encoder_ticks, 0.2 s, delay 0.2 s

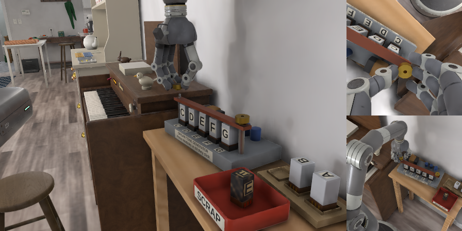R joints -9 22 13 102 -24 66 -132, 559 176 958, 0 0 -100, -75 67 0, 24, tips 0 -23 175, 30 16 177, 0 24 179, -30 15 177. Torso joints 692. Camera 436 -642 1130, 12 94 -32, 99 -14 -4
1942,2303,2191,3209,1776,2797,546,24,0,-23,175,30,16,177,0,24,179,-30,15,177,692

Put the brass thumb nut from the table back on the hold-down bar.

1971,2323,2250,3189,1748,2802,299,9,0,-17,174,30,16,177,0,12,176,-30,14,177,692
